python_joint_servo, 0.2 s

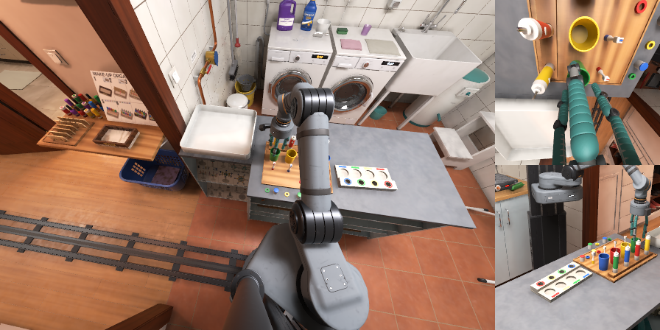R joints -48 10 53 83 -13 52 38, 514 381 106, 0 0 -100, -26 -97 0, 65. Torso joints 822. Base. Camera -6 207 839, 41 29 -87, 57 -82 0
arm.servo_j([-0.830, 0.180, 0.924, 1.447, -0.233, 0.899, 0.669])
arm.gripper.move(0.065)
torso.move(0.822)
base.move(0.000, 0.000, 0.000)

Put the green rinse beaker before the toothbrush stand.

arm.servo_j([-0.833, 0.183, 0.965, 1.450, -0.218, 0.848, 0.683])
